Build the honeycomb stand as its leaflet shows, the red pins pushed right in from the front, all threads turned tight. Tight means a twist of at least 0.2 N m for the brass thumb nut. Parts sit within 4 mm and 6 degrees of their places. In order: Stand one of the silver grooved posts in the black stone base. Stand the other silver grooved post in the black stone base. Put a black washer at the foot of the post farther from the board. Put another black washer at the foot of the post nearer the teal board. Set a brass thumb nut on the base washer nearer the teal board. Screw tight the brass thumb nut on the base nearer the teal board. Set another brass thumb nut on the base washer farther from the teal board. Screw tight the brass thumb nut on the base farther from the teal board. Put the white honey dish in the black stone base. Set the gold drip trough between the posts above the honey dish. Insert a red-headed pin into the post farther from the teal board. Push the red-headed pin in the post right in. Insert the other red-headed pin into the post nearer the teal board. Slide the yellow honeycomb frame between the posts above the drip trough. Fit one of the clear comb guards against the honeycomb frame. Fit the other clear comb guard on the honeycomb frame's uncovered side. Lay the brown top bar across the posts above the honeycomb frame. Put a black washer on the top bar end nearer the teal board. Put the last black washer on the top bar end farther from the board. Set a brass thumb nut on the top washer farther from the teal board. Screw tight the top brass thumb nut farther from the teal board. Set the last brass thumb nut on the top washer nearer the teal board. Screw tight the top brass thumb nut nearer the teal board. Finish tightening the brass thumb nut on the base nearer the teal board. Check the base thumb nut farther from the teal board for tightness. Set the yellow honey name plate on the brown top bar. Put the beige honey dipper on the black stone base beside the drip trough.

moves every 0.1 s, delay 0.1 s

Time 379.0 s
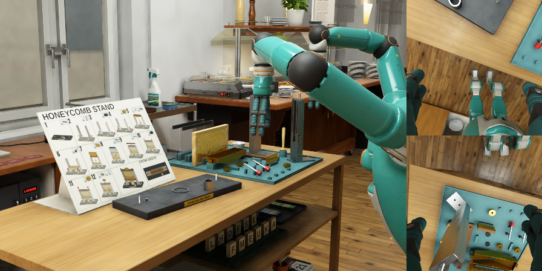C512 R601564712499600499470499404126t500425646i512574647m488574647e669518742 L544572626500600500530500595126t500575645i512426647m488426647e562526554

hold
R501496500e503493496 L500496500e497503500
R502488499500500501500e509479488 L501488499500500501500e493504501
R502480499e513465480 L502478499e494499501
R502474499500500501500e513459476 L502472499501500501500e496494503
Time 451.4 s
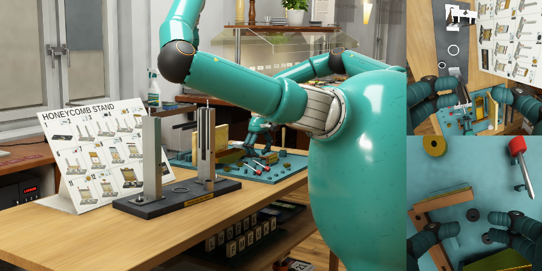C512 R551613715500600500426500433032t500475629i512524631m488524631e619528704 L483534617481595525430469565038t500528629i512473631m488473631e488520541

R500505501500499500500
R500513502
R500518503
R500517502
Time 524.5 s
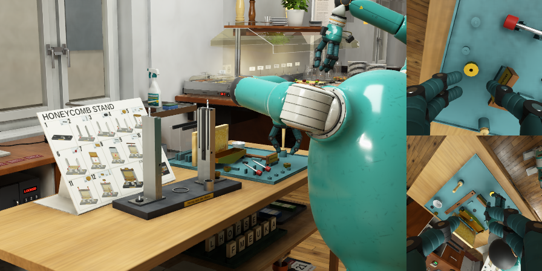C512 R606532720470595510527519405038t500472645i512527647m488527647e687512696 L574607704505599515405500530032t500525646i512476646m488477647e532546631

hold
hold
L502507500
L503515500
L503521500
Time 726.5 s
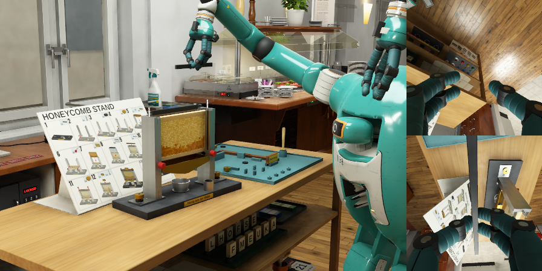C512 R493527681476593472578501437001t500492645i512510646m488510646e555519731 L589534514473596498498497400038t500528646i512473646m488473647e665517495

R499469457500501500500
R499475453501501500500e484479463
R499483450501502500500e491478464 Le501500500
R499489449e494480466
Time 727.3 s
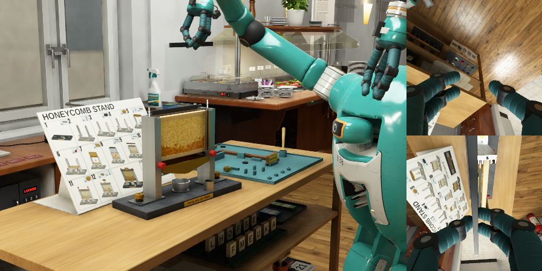C512 R492511638475593474575502434001t500492645i512510646m488510646e542504699 L588533514473596498498497400038t500528646i512473646m488473647e665517495

R499503449500501500500
R498506454500501501500
R500512471500501501500
R501516488
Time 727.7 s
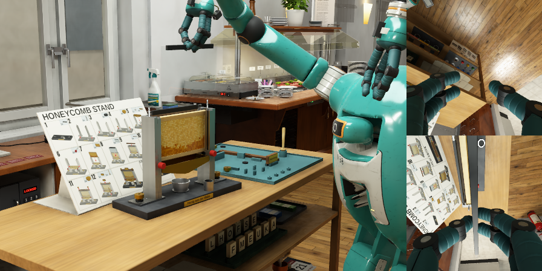C512 R492513614474593475573503432001t500492645i512510646m488510646e539502680 L588534513473596498498497400038t500528646i512473646m488473647e665517495

R500512498
hold
hold
hold
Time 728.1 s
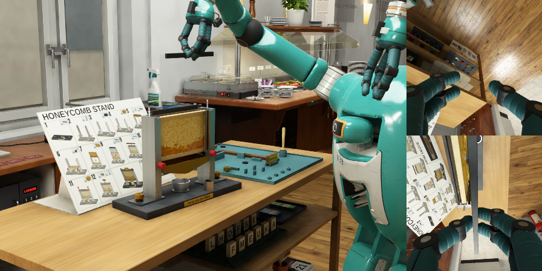C512 R492517613474593475573503432001t500492645i512510646m488510646e538504681 L589533514473596498498497400038t500528646i512473646m488473647e665517495

R494500505500499499500t500524486i500479489
R488501509
R487504509500498499500
R489507507501498499500
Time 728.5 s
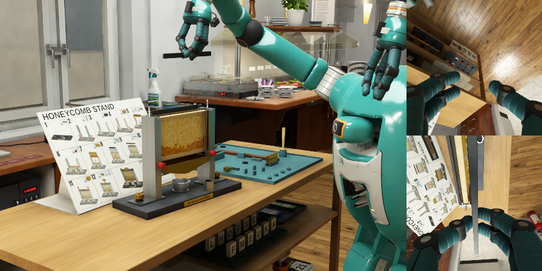C512 R490517615475593475574502432001t500492645i512510646m488510646e538504681 L589534514473596498498497400038t500528646i512473646m488473647e665517495

R494509505
R499509502
R500506500
R500503500
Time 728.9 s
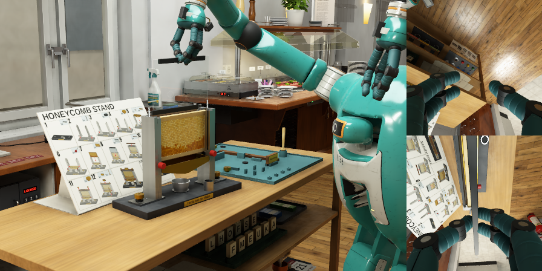C512 R487521617476594475575502434001t500492645i512510646m488510646e537507683 L589534514473596498498497400038t500528646i512473646m488473647e665517495

hold
hold
hold
R501500500498500497500
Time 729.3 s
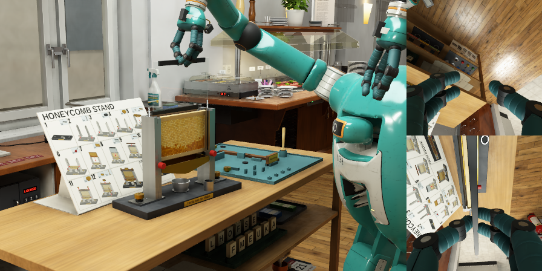C512 R487522617476594475575502434001t500492645i512510646m488510646e536507683 L589534514473596498498497400038t500528646i512473646m488473647e665517495

R501501501497501494500
R500502500499501494500
R499502498502500496500
R499503498
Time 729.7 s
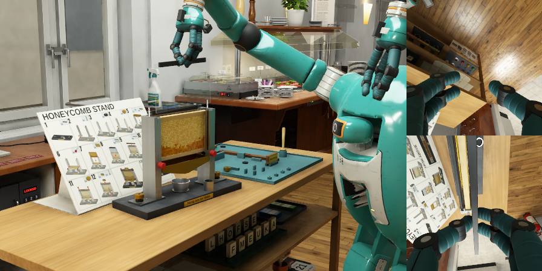C512 R487522617482595473574495433001t500492645i512510646m488510646e536507682 L589534514473596498498497400038t500528646i512473646m488473647e665517495

R499504499
R500505500
R500505500
R499503499
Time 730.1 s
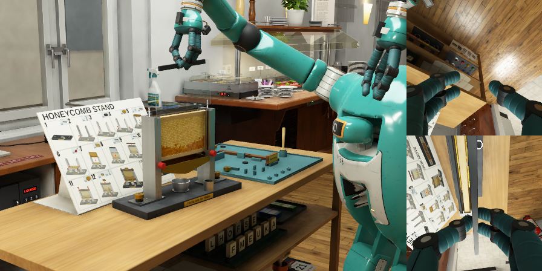C512 R487525616483595475574496433001t500492645i512510646m488510646e536508681 L589534514473596498498497400038t500528646i512473646m488473647e665517495

R498502498
R498501498
R499501499499500501500
R501501501498500502500
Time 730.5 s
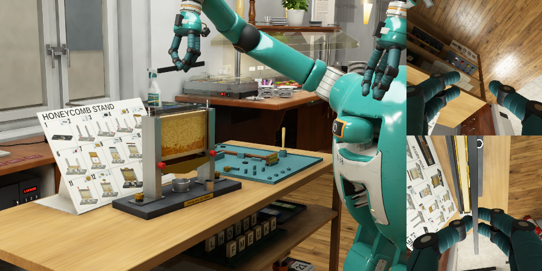C512 R486526616483595475574496433001t500492645i512510646m488510646e535509681 L589534514473596498498497400038t500528646i512473646m488473647e665517495

R503503504497500502500
R503504504497500503500
R503505504497500503500
R503506503
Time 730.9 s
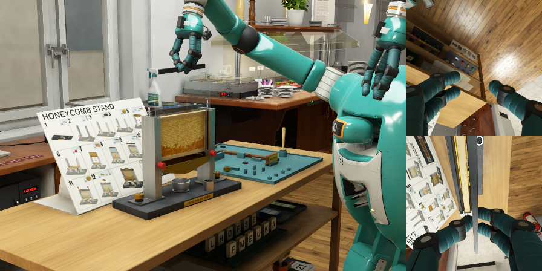C512 R487527617479593471574496433001t500492645i512510646m488510646e535511688 L589534514473596498498497400038t500528646i512473646m488473647e665517495

R503508502
R502508501
R501508501
R500505500
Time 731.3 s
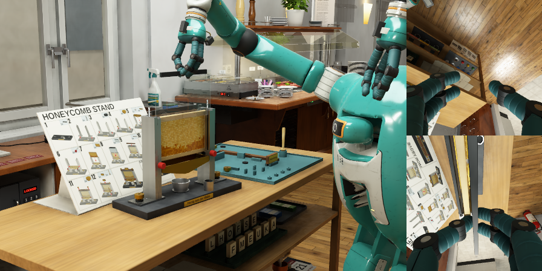C512 R488530618478593470574496433001t500492645i512510646m488510646e535512690 L589534514473596498498497400038t500528646i512473646m488473647e665517495

hold
hold
hold
hold
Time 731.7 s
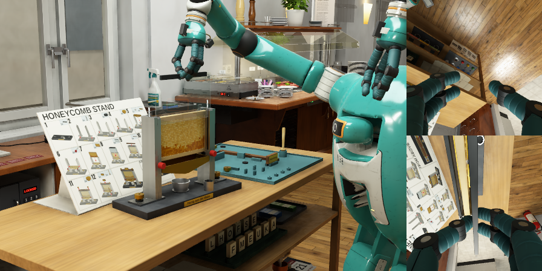C512 R488532618479593470574496433001t500492645i512510646m488510646e535513691 L589534514473596498498497400038t500528646i512473646m488473647e665517495

hold
hold
hold
R500509500
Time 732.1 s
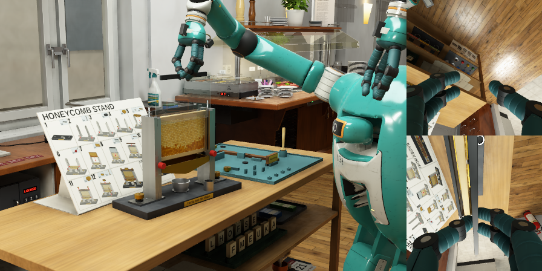C512 R488532618479593470574496433001t500492645i512510646m488510646e535513691 L589534514473596498498497400038t500528646i512473646m488473647e665517495

R500519500
R500527501
R500529501
R501530500t500523487m500479489
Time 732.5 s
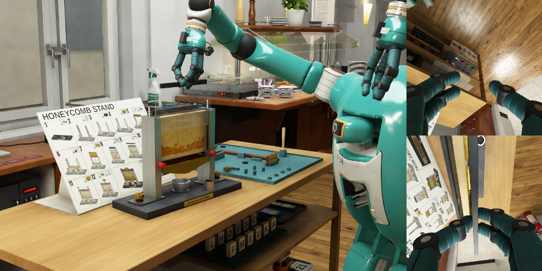C512 R488541618479593470574496433001t500492645i512510646m488510646e534517695 L589534514473596498498497400038t500528646i512473646m488473647e665517495

R501529500e499509510
R500525500e500507508
R500521500
R501513500
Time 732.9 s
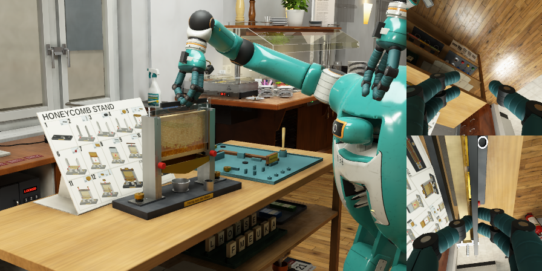C512 R487552618479593470574496433001t500492645i512510646m488510646e533521698 L589534514473596498498497400038t500528646i512473646m488473647e665517495

R501511500
R500504500
hold
hold
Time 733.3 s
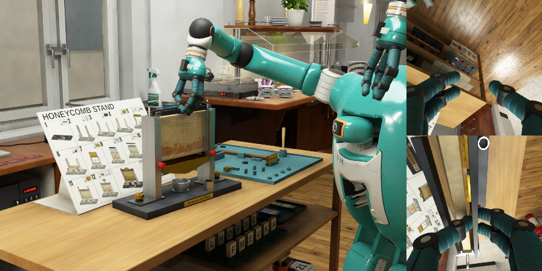C512 R488556618479593470574496433002t500491645i512511647m488511646e533522699 L589534514473596498498497400038t500528646i512473646m488473647e665517495

R500501500t500512494i500489495m500489495
Rt500500501i500499500m500499500
Rt500498500i500501500m500501500
Rt500497500i500503500m500503500
Rt500496500i500504500m500504500
Rt500493501i500505500m500505500
Rt500491501i500503500m500503500
Rt500489502
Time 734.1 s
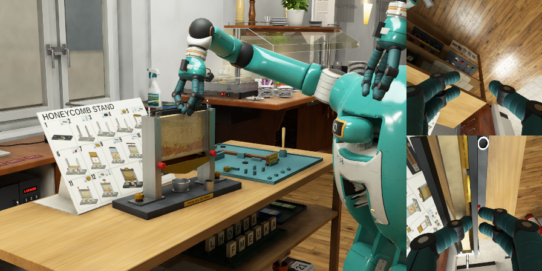C512 R488556618479593470574495433007t500490644i512514647m488514646e533522699 L589534514473596498498497400038t500528646i512473646m488473647e665517495

Rt500490501
Rt500492502
hold
hold
